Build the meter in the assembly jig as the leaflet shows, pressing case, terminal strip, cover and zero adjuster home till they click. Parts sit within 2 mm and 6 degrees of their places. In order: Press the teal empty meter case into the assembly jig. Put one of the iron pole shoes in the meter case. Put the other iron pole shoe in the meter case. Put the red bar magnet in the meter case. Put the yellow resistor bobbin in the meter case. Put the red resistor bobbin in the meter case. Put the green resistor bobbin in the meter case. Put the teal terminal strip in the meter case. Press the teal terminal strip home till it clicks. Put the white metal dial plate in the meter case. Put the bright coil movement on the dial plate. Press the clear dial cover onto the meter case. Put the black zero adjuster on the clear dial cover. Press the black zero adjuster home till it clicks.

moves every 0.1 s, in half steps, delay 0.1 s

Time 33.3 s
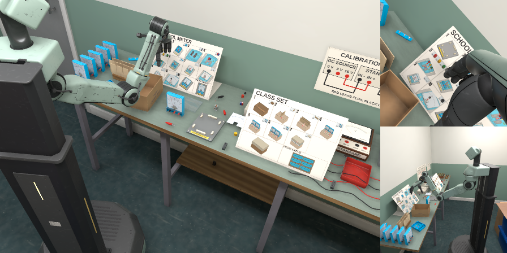C543 R467722619500600500508500600115t519487648i527625649m505626650r484626645e432731549

hold
Rm500498500
Ri497500500m500477498r500488501
Ri495500500m501448482r500451492
Ri493500499m502436455r502430465
Rm502455450r503441438
Rm502481465r503474446
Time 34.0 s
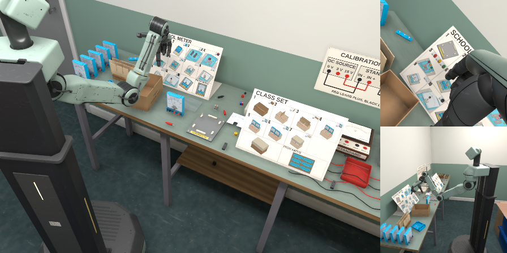C543 R467722619500600500509500600086t519487647i521622649m506562618r484562623e432731549

Rm501496487r501495471
Rm500498492r500500491
Ri500502499m500500494
R489502501505498495500t500501500i500501500m500500496
R475506501512494487500t500504501i500498500m500500497r500500498
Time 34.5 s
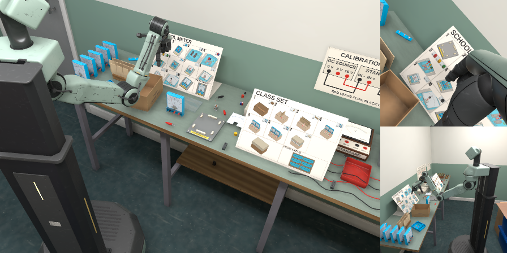C543 R467722619501600501508499600080t520487648i520619650m508553590r487548580e432731549

R449514503518490478500t500502501i500503499m500499500r500501500
R424524506524488473500m500500501r500500501
R409532508528486472500m500500501r500500501
R402536508526486472500
R403538507524486471500
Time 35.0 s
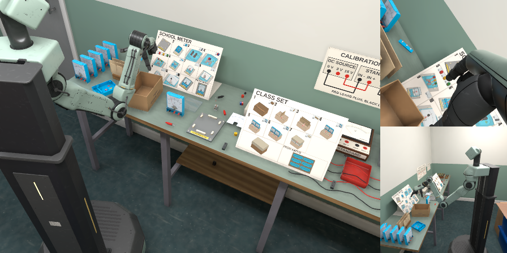C543 R452727621519596520497480598078t520490648i520622649m508552590r487548580e417748542

R403538507524484473500
R405540507521484475500
R407542508519484476500
R407544508517484478500
R409544508512484478500
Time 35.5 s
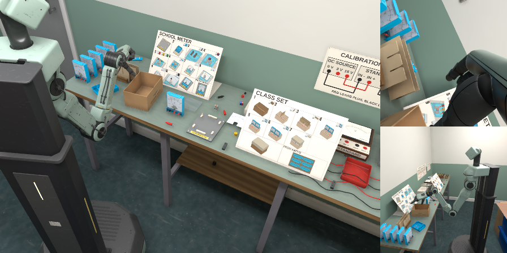C543 R423738624539580546474462589078t520490648i520622649m508552590r487548580e392767524

R409544508508482479500
R411546507501480482500
R413548507492480483500
R415550508484482483500
R417550508476482483500
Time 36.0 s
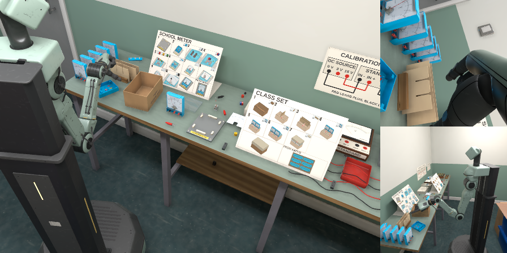C543 R398750626545572553452469582078t520490648i520622649m508552590r487548580e378773510

R423552510467480483500
R440548508469482485500
R462542504475484487500
R481528501484490491500
hold
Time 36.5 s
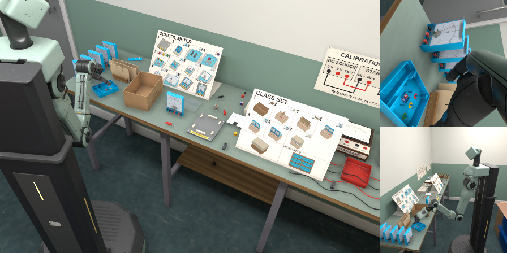C543 R382763628550576542437499577078t520490648i520622649m508552590r487548580e374771516

hold
R500502500
R498522499
R498542499
R499558498
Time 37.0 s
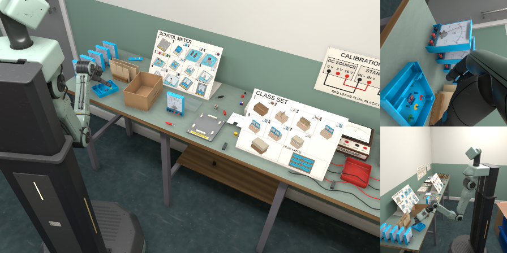C543 R382768628549577541436500577078t520490648i520622649m508552590r487548580e374771515

R499562498
R498554499
R500536500
R500518500
hold
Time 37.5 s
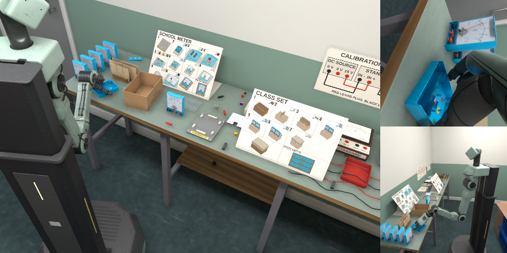C543 R381780628549577541436500577078t520490648i520622649m508552590r487548580e374773507

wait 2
Rt500505501i500494501
Rt500509501i500491501
Rt500511500i500489500
Rt500510500i500496500
Rt500499500i499500500
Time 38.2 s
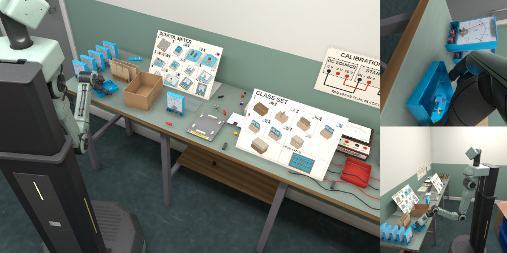C543 R381781628549577541436500577065t520498649i520612650m508552590r487548580e374773507

Rt500506501i500490501m500500498r500500499
Rt500517501i501477501m500499496r500500496
Rt501529500i502471500
Rm500500496r500500496
Rt501530499i502472499m500500496r500500497
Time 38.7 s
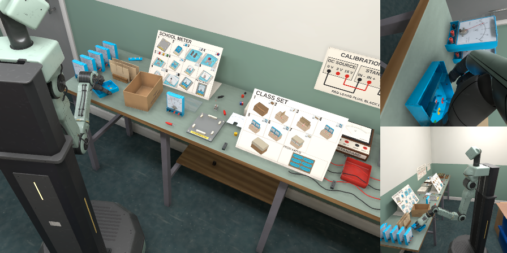C543 R381781628549577541436500577061t520500649i520609650m508552587r487548576e374773507

Rm500500496r500500497
Ri502471499m500500496r500501497
hold
R500486500t500529500m501500496r500501497
R500462500
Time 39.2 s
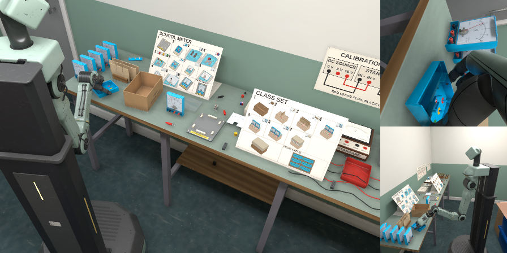C543 R381781628549577541436500577060t520501649i520609650m508552580r487549572e374773507

R504434499m500501497r500501497
R513414499502498501500
R530408498506494502500
R553412496508492500500m500501499r500501499
R572424495509492498500
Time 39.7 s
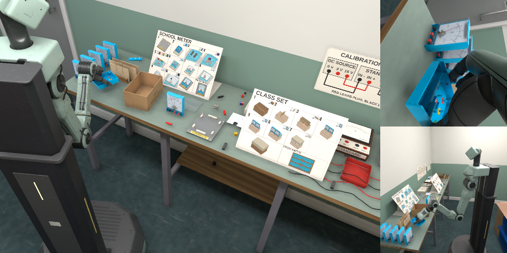C543 R384763627548576544434497575061t520501649i520609650m508553577r486551568e375771515

R585438494509492498500
R593450492507494498500
R600458492507494496500
R600466492507494496500
R602472491505496495500
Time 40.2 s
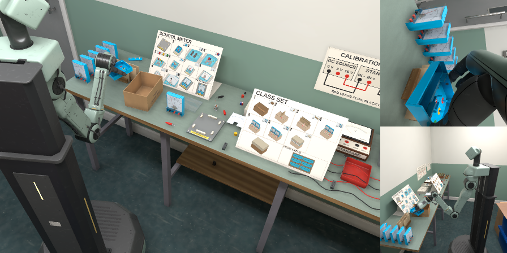C543 R408746626546571554429493570061t520501649i520609650m508554576r486551568e386768523

R603476489505496495500
R603480489505496495500
R603482487504498495500
R604486485502498494500
R602488482502496492500
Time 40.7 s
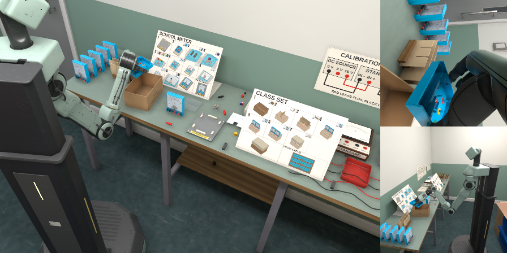C543 R437739623546566560425492566061t520501649i520609650m508554576r486551568e402764525

R603490480
R602492476500498494500
R601494474498498493500
R600496469497498495500
R599498465497498495500
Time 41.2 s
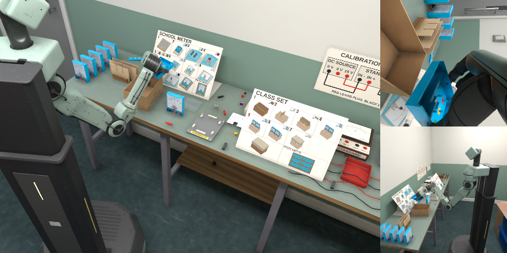C543 R466737617547563562422496563061t520501649i520609650m508554576r486551568e418757525

R598500460497498497500
R595502456495498496500
R591504448495498496500
R587506441494496498500
R580512435492496500500t502529500i502472499
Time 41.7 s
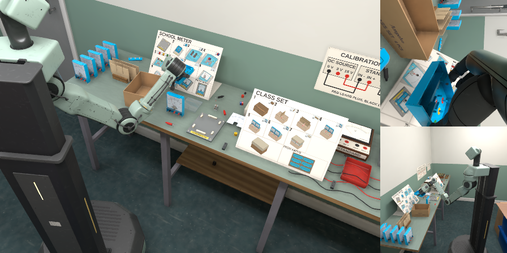C543 R493737605547564561420501560061t520501649i520609650m508554576r486551568e433749521

R575514429491496502500
R571518424491496502500
R563520420491496504500
R556524416491496504500
R550528414491494504500
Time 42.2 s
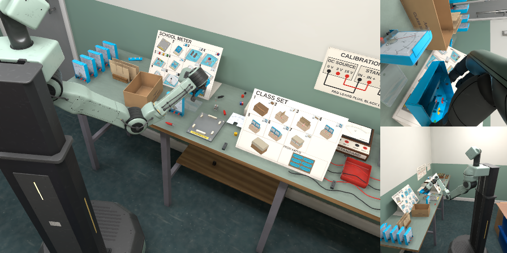C543 R512742587543568559417503556061t520501649i520609650m508554576r486551568e446740513

R545536413492494506500
R540542414492494506500
R536552421494492507500
R529564431494492507500
R520568451495494505500
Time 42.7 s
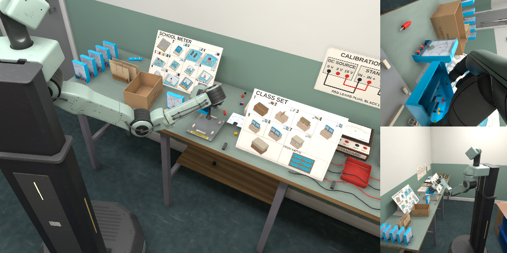C543 R526754561534574557413502550061t520501649i520609650m508554576r486551568e455733502

R508564477497498503500
R504544495498500501500
R500518500
hold
hold
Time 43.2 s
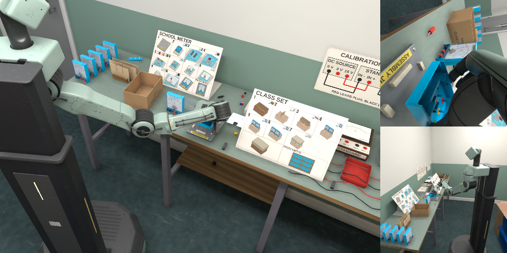C543 R529768554530577557412500547061t521501649i520609650m508554576r486551568e456731499

hold
R501516498499498502500
R499530498499496502500
R499530498
R499524498
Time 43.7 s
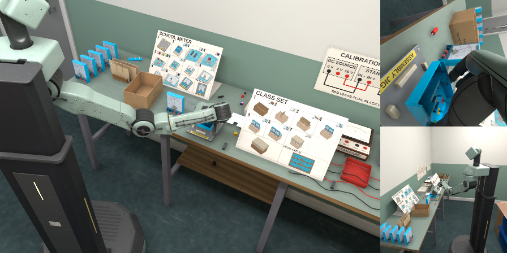C543 R528771554528577557411499545061t521501649i520609650m508554576r486551568e457731499

R500514500
R500504500
hold
hold
hold
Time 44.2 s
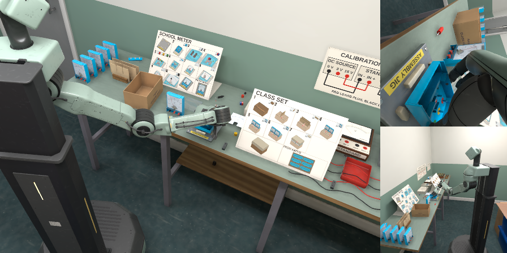C543 R529775554528577557411499545061t521501649i520609650m508554576r486551568e457731499

R498502499
hold
R500502500500498500500
R502502501
R500502500
R498502501t500530499
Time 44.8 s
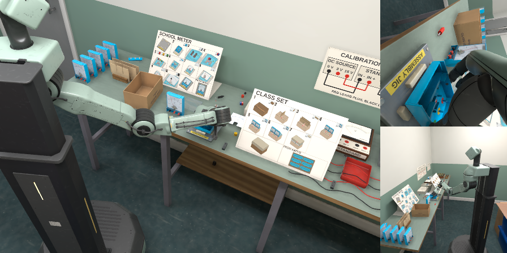C543 R529775554528577557410499545061t521501649i520609650m508554576r486551568e457731499

R496502501
R496502499
R499502498
R501502498
hold
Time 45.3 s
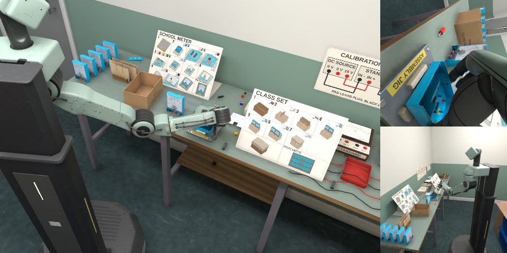C543 R528776554528577557411500545062t519500649i519609650m508554576r486551568e457731499

R502502501
R499506502
R498508501
R498506499
hold
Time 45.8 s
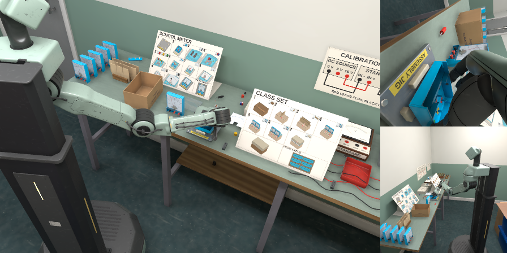C543 R528777554528577557411500545062t519501649i519609650m508554576r486551568e457731499

Rt504530500
hold
R500502500
R500494500
R500486500
R500488500
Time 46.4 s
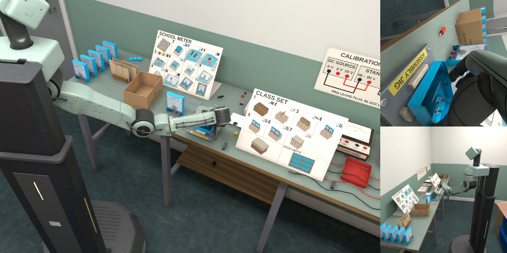C543 R528776554528577557411500545062t520501649i520609650m508554576r486551568e457731499

hold
hold
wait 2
R499500502502502501500
hold
R502502501
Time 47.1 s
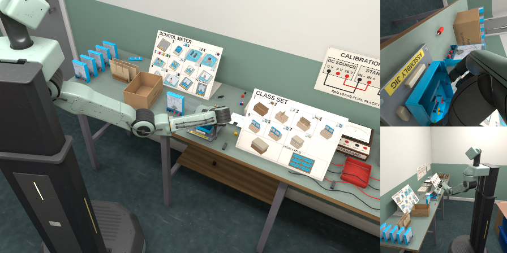C543 R528775554528577557411499545062t521501649i520609650m508554576r486551568e457731499

R502502501
R498502501
R496502501
R494502498
R497502497
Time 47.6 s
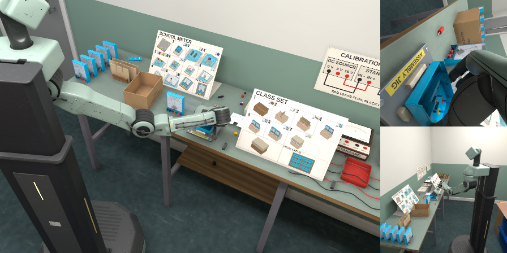C543 R528775554528577557411499545062t520501649i520609650m508554576r486551568e457731499

R503500497
hold
R504500501
R501504502
R499506502t499529499
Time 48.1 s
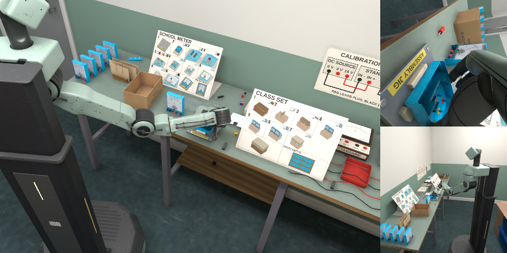C543 R529776554528577558411499545061t522501649i519609650m508554576r486551568e457731499

R498508499
hold
hold
hold
R500500500t501537499i503465498
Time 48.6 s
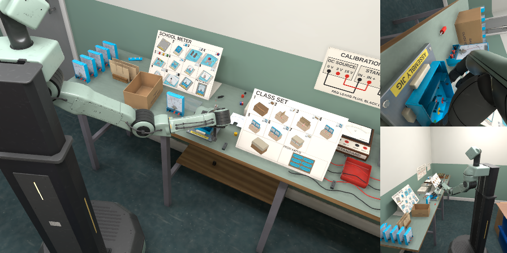C543 R528777554528577557411499545061t520501649i519609650m508554576r486551568e457731499

R500506500t501539498i503463497
R500508500
R498510499
R500512500i503462497
R500516500
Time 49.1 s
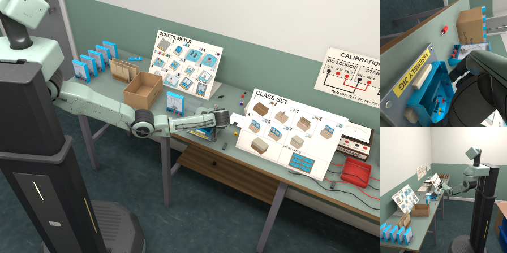C543 R528778554529577558411499546061t519501649i518609650m508554576r486551568e456732499

R500518500
R499522502
R501526502
R501528502
R501528504
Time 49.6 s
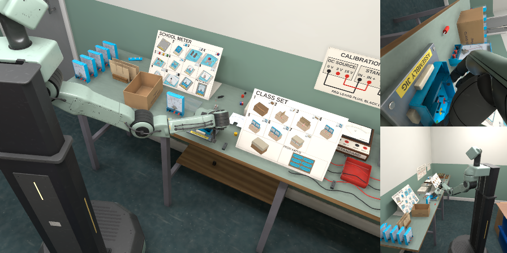C543 R528779553530576558411499546061t516502649i516610650m508554576r486551568e456732498

R501524504
R503502503
hold
R501506502500498500500
hold
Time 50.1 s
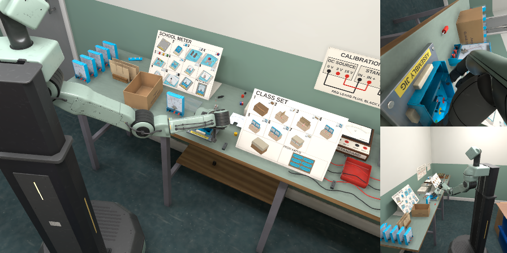C543 R528779554529577557411499546061t518502649i518610650m508554576r486551568e456732498

Rt502537498
hold
R499506502
R499502502498498501500
R499500502
hold
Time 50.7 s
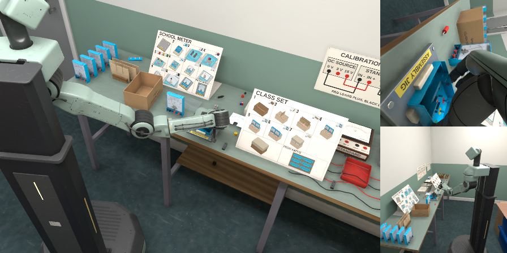C543 R528778554529577557411500546061t518502649i518610650m508554576r486551568e456732499

hold
R499502502t500521500i502478500
Rt500502500i500498500
Rt500499500i500501500
hold
R499500502t500500501i500501500
R500498500
R500496500t500497500i500504500
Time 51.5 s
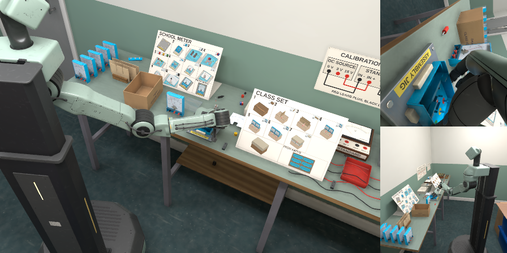C543 R528779554528577557411499545065t519498649i518612650m508554576r486551568e456732499

R500494500t501494499i501506500m500499506r500498505
R500484500m500498509r500497508
R500472500t500497500m500498509r500497508
R500468500m500500507r500499506
R500474500t500501500m500501505r500500504
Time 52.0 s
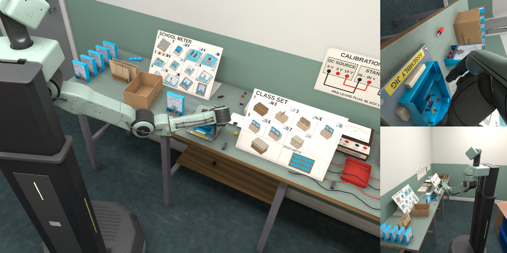C543 R528774554529577557411499545073t519493649i519618650m508551585r487548576e457731499

R500486500
Rr500500502
hold
hold
R501490498502510507500t500504500i500495500
R502482494505520514500t500507500i500492500
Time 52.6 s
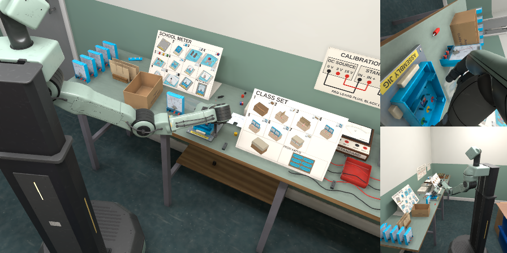C543 R529771554528577557411499545072t519494649i519618650m508553589r487548580e457731499

R506482485507528519500t500510500i500490500
R513484477510538524500t500510500i500490500
R515488469512542526500t500511500i500490500
R515492467511544528500t500511500i500489500
R515494467512544526500t500511500i500489500
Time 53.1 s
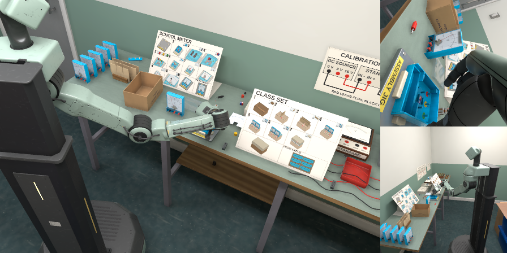C543 R531767549530579554430480569051t519507649i519603650m508553589r487548580e454736493

R515494467512544524500t500510500i500489500
R515496469513544527500t500510500i500489500
R513496468513544527500t500509500i501489500
R513496468512546524500t500509500i501490500
R512496470510546524500t500510500i500496500
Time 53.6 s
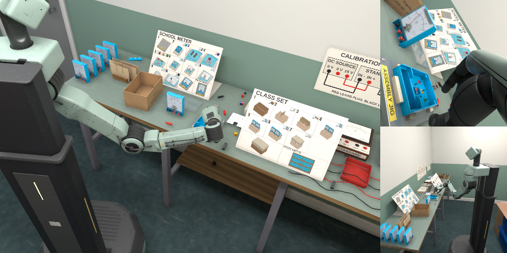C543 R536765539531581549473457587027t519523649i519586650m508553589r487548580e446745486

R509498474510544524500t500503500i500496500
R510500472512546524500t500503500i500498500
R509500474512546524500t500502499i500496499
R509498475510546524500t501512497i502489497m500500497r500501497
R506498477510546524500t500502500i500500501m500500501r500501500
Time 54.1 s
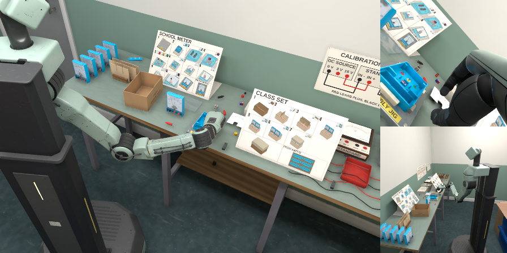C543 R539765531531584544524448582015t519531649i520579650m508553589r487548580e436754484

R506500479508546523500t500504500i500497500m500500499r500500499
R505502481508546523500t500495501i499505501m500500502r500500502
R505502481508546523500t500497501
R505502481508546525500r500500501
R505502483508546525500
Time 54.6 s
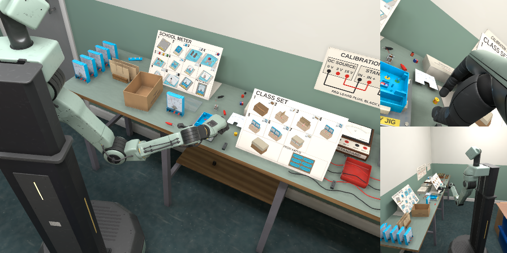C543 R541765524529588538568453556011t520534648i521578650m508552589r487549580e426760485

R505502483506546524500
R504504485504546524500
R504504486504546524500
R503504488503546526500
R506506487501548525500
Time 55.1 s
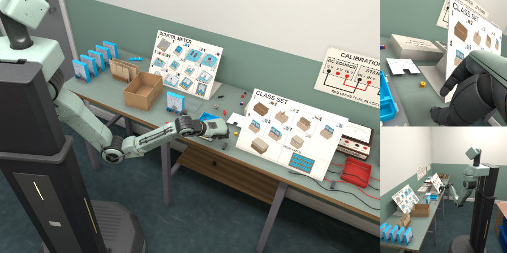C543 R542766519523591533594470516013t519533649i520579650m508553590r487549580e424762489

R505506489499548525500
R502508492499546525500
R504508495499544525500
R503510497498536522500
R502508499498526516500
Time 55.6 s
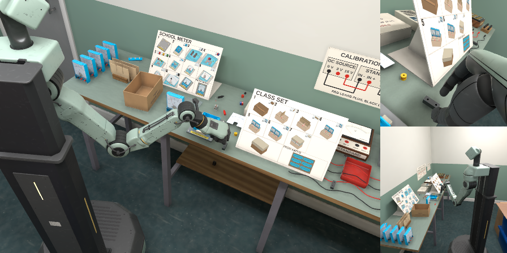C543 R542768516515595527596493472013t519533649i520579650m508553590r487549580e429758495

R500506500498516508500
hold
R498500501498500501500
hold
R502502501
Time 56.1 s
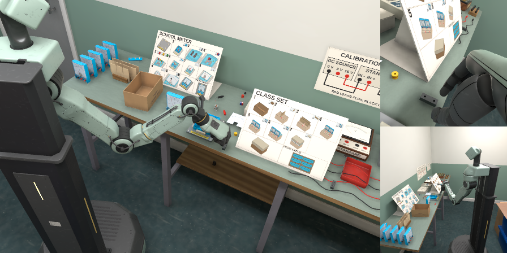C543 R542769516511596524591499460013t519533649i520579650m508553590r487549580e432756497

R512516503
R523530506
R532540511
R532544513500502500500
R519538507500502500500
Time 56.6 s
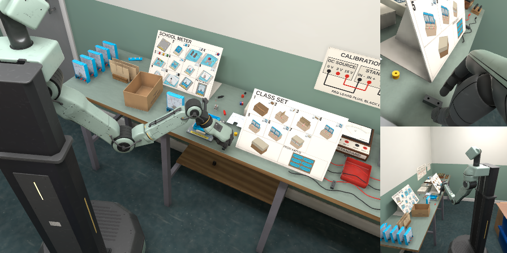C543 R547775517510597524592500460013t519533649i520579650m508553590r487549580e434755498

R506528502
R501516498
hold
R500500500
hold
